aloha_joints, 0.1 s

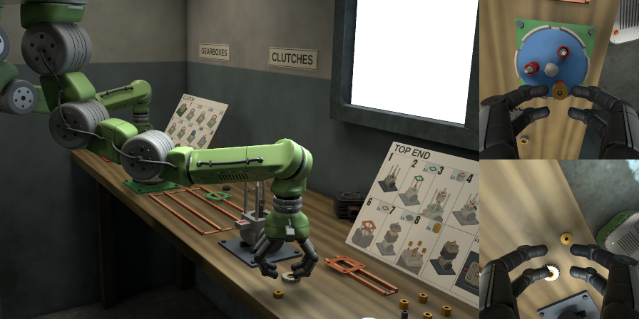R joints 62 15 42 41 138 121 -57, 325 -650 39, 0 0 -100, -69 73 0, 30, tips 19 -23 131, 18 23 131, -18 23 130, -18 -23 130. L joints 5 29 38 30 41 -120 22, 638 244 79, 0 0 -100, -97 24 0, 28, tips 18 22 131, 18 -22 130, -18 -22 131, -18 21 130. Torso joints 721. Base. Camera -532 -1293 548, 72 65 -23, 67 -74 1
[0.087, 0.503, 0.671, 0.527, 0.718, -2.096, 0.386, 0.22, 0.018, 0.022, 0.131, 0.018, -0.022, 0.130, -0.018, -0.022, 0.131, -0.018, 0.021, 0.130, 1.078, 0.269, 0.734, 0.708, 2.415, 2.120, -0.994, 0.24, 0.019, -0.023, 0.131, 0.018, 0.023, 0.131, -0.018, 0.023, 0.130, -0.018, -0.023, 0.130, 0.721, 0.000, 0.000, 0.000]

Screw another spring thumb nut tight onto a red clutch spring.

[0.088, 0.498, 0.701, 0.521, 0.736, -2.127, 0.404, 0.22, 0.019, 0.022, 0.131, 0.018, -0.022, 0.130, -0.018, -0.021, 0.130, -0.018, 0.021, 0.130, 1.080, 0.254, 0.747, 0.716, 2.409, 2.131, -0.994, 0.24, 0.019, -0.023, 0.131, 0.018, 0.023, 0.131, -0.018, 0.023, 0.130, -0.018, -0.023, 0.130, 0.721, 0.000, 0.000, 0.000]
